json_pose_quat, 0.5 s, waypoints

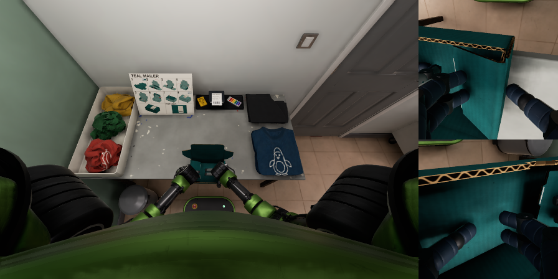R 326 -7 30, 19 48 -85, -6 87 48, 26, tips 0 -22 146, 12 21 147, -12 21 146. L 311 105 58, 22 -27 -94, 8 96 -25, 42, tips 0 29 146, 12 -32 147, -12 -28 147. Base. Head 0 65. Camera 89 2 1022, 43 0 -90, 0 -100 0
{"right": {"position": [0.326, -0.007, 0.030], "rotation": [0.100, -0.004, 0.963, 0.251], "gripper": 0.026, "thumb": [0.000, -0.022, 0.146], "index": [0.012, 0.021, 0.147], "middle": [-0.012, 0.021, 0.146]}, "left": {"position": [0.311, 0.105, 0.058], "rotation": [0.118, 0.026, 0.984, -0.132], "gripper": 0.042, "thumb": [0.000, 0.029, 0.146], "index": [0.012, -0.032, 0.147], "middle": [-0.012, -0.028, 0.147]}, "base": [0.000, 0.000, 0.000], "head": [0.002, 1.131]}

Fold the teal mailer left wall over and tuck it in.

{"right": {"position": [0.324, -0.010, 0.023], "rotation": [0.098, -0.004, 0.963, 0.250], "gripper": 0.048, "thumb": [0.000, -0.043, 0.148]}, "left": {"position": [0.310, 0.111, 0.038], "rotation": [0.178, 0.024, 0.981, -0.067], "gripper": 0.036, "thumb": [0.000, 0.026, 0.146], "index": [0.012, -0.031, 0.146], "middle": [-0.012, -0.022, 0.147]}, "head": [0.001, 1.128]}
